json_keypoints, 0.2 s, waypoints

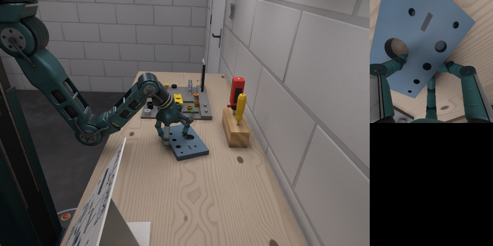R 491 44 15, 0 -1 -100, -93 -37 0, 53, tips 0 -61 152, 20 11 148, -18 10 147. Base. Camera 514 -732 547, 4 86 -51, 100 -2 4
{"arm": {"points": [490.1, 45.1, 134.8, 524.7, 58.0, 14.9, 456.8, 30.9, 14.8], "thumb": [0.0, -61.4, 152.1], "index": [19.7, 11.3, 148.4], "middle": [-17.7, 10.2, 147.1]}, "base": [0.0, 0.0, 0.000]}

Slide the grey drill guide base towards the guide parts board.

{"arm": {"points": [489.3, 47.1, 136.8, 523.5, 62.1, 17.0, 456.1, 33.0, 16.6], "thumb": [0.0, -62.7, 152.1], "index": [20.7, 11.9, 148.4], "middle": [-18.7, 10.7, 147.2]}}
